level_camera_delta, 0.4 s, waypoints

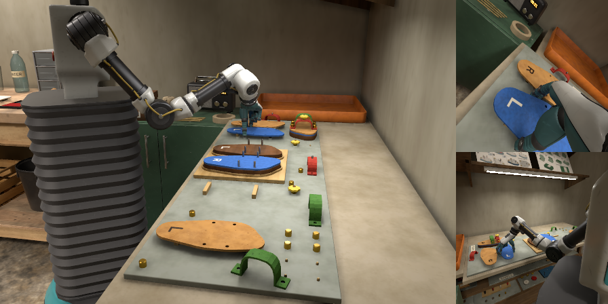R 68 398 1401, 0 100 1, 19 -1 98, 86, tips 15 -1 125, 23 98 126, 7 101 125, -9 40 59, -21 39 54. Base. Camera 429, 0 33 94, 100 1 0

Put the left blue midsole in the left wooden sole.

R500476500500500500485t501516501i500495501m500488501r499501498l500501499 B500500500
